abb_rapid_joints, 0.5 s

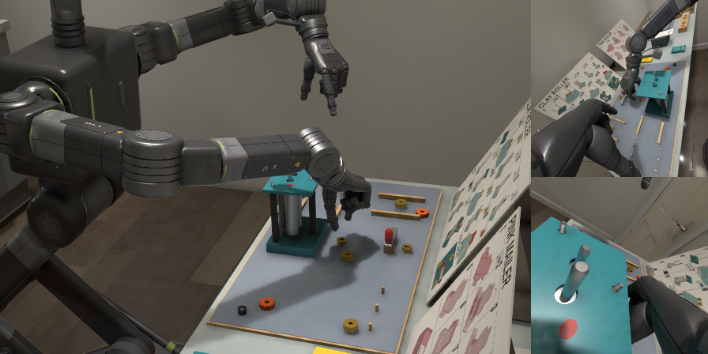R joints 94 19 -101 68 111 -45 -29, 581 8 68, 0 0 -100, 35 94 0, 18, tips 15 24 124, 15 69 125, 7 43 74, -10 40 66, -21 40 59. L joints 100 60 -78 105 101 -67 6, 484 206 235, -8 -10 -99, -74 67 0, 72, tips 15 12 123, 15 -106 124, 6 -43 74, -10 -40 66, -21 -39 60. Torso joints 251. Base. Camera 895 -1253 821, -31 84 -45, 94 32 -6
T_ROB_R: MoveAbsJ [93.9,18.6,-101.5,68.4,111.2,-45.0,-28.8], vmax, fine, tool0;
T_ROB_R: g_MoveTo 17.8;
T_ROB_R: Set_thumb [15.0,23.7,124.3];
T_ROB_R: Set_index [15.2,69.5,125.3];
T_ROB_R: Set_middle [6.7,43.5,73.9];
T_ROB_R: Set_ring [-9.6,39.8,65.8];
T_ROB_R: Set_little [-21.0,39.5,59.1];
T_ROB_L: MoveAbsJ [99.7,60.3,-78.5,104.6,100.7,-67.4,5.6], vmax, fine, tool0;
T_ROB_L: g_MoveTo 72.1;
T_ROB_L: Set_thumb [15.4,12.5,123.0];
T_ROB_L: Set_index [15.3,-105.8,123.6];
T_ROB_L: Set_middle [6.4,-43.4,74.5];
T_ROB_L: Set_ring [-10.1,-40.4,66.3];
T_ROB_L: Set_little [-21.1,-39.4,59.8];
Set_torso [250.5];
Set_base [0.0,0.0,0.0];

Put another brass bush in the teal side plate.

T_ROB_R: MoveAbsJ [92.2,18.4,-101.5,67.8,110.3,-43.8,-29.4], vmax, fine, tool0;
T_ROB_R: g_MoveTo 18.0;
T_ROB_R: Set_thumb [15.2,23.3,124.3];
T_ROB_R: Set_index [15.1,69.6,125.3];
T_ROB_R: Set_middle [6.6,43.4,73.7];
T_ROB_R: Set_ring [-9.7,39.8,65.8];
T_ROB_R: Set_little [-20.8,39.5,59.1];
T_ROB_L: MoveAbsJ [99.9,63.2,-76.4,103.1,102.7,-70.9,-8.9], vmax, fine, tool0;
T_ROB_L: g_MoveTo 72.3;
T_ROB_L: Set_thumb [15.4,12.5,123.1];
T_ROB_L: Set_index [15.4,-106.1,123.9];
T_ROB_L: Set_middle [6.4,-43.5,74.6];
T_ROB_L: Set_little [-20.8,-39.4,60.0];
Set_base [0.1,-0.1,0.0];
